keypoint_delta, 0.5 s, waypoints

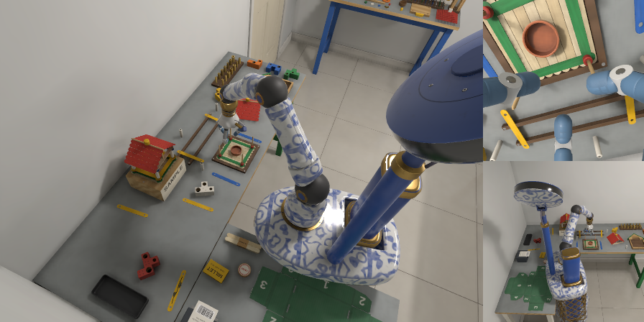R -29 1042 920, -1 100 -1, -96 -1 -27, 46, tips 0 -31 135, 26 16 134, -27 15 134. Base. Camera 1183, 2 80 60, 100 -3 0

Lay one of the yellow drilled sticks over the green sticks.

R391510468477500520522500481t500501500i495496498m506497498 B500500500
